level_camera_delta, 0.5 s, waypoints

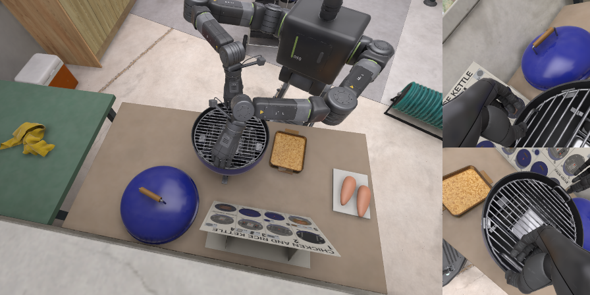R 51 735 606, 7 92 39, 0 40 -92, 23, tips 15 28 124, 21 66 126, 4 65 125, -13 66 121, -28 68 110. L -19 735 336, 1 100 1, 56 -1 83, 24, tips 15 -28 124, 21 -66 125, 4 -68 126, -12 -67 122, -27 -68 109. Base. Camera 973, -3 89 45, 100 3 0

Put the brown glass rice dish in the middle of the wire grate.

R500493499500500500500t500500500i500500500m500500500r500500500l500500500 L500492500500500500508t500510502i499488503m500510494r500505497l500501500 B500500500
